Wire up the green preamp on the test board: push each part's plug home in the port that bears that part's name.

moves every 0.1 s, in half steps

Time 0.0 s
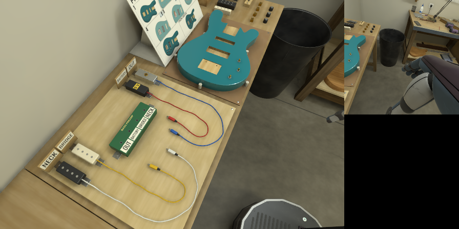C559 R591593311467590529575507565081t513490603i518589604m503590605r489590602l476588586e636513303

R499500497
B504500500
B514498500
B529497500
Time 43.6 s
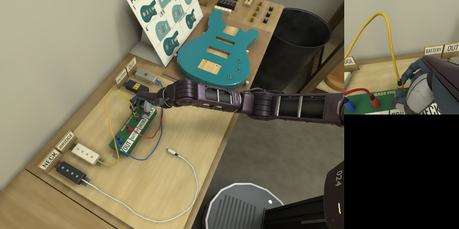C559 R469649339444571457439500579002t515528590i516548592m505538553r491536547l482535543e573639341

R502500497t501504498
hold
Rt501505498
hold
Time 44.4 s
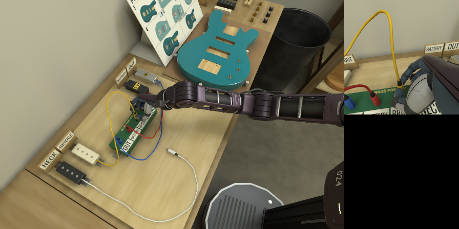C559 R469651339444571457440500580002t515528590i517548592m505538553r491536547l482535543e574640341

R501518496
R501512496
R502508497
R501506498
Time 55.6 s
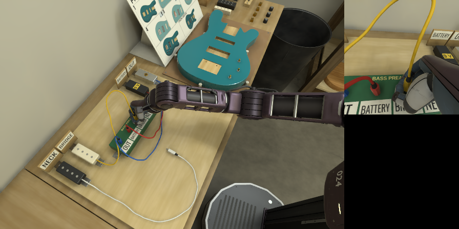C559 R468659337470586460443517580000t517535590i516542592m505538552r491536547l481536543e561631337

R501494498499500516500t499509495i502492494
R502490497500500522500t499508496
R502490497498500525500i502493495
R501488498497500527500t498506497i501494496
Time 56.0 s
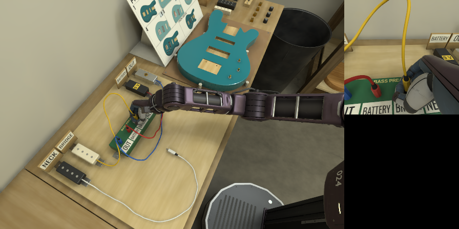C559 R467658337458581459441510580000t517535590i516542592m505538553r491536547l481536543e566635338

R501488498497500527500t498504498i501496497
R502490497498500525500t498503499i501497498m500500501r500500501l501499501
R502492497500500522500t499503498i499496497m500500502
R501494498499500519500
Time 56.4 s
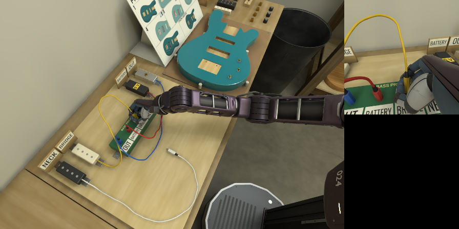C559 R467656337446573458440502580000t515535590i516543592m505538554r491536548l482535544e571639338

Rm500500502r500500501l500499501e511506505
hold
Rt500503499i501496498r500499501l500500501
hold
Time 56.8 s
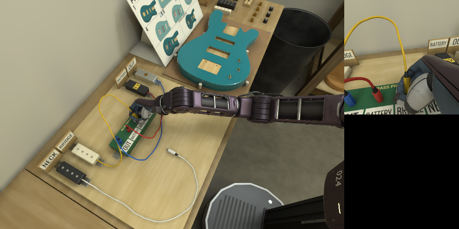C559 R467655337444571457440500580000t515534590i516543592m505537554r491535549l482534545e572640339

Rm500500502
Ri501496497
Rt500504498i501495497m500500501
Rt500505498i501494496m500500499r500501499
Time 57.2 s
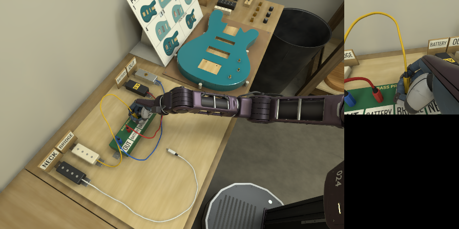C559 R467655337444571457440500580000t515534590i517543592m505537556r491535549l482534545e572640339

Rt500505497m500500498l500500499
Rt500506497i500493496r500501498
Rt500504498i499496497l500501499
Rt500503499i499497498l501500500
